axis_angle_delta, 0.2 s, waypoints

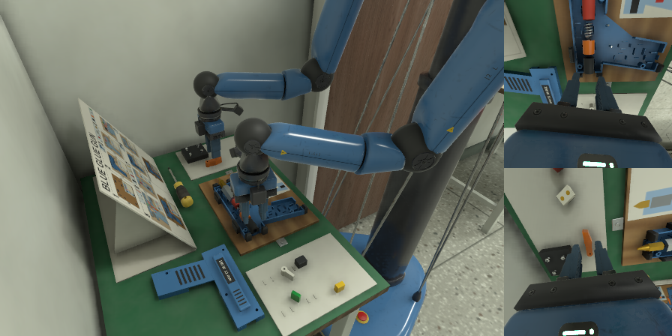R 471 -286 836, 0 0 -100, -12 99 0, 27. L 465 43 862, 0 0 -100, -100 9 0, 32. Base. Camera 661 542 1432, -28 -73 -62, -93 37 -1

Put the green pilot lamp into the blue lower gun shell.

right position: 0.0 0.0 0.0; rotation: -1.00 0.00 -0.02 0.1
left position: -0.3 5.5 0.0; rotation: 0.02 0.00 -1.00 13.9
base: 0.0 0.0 0.0
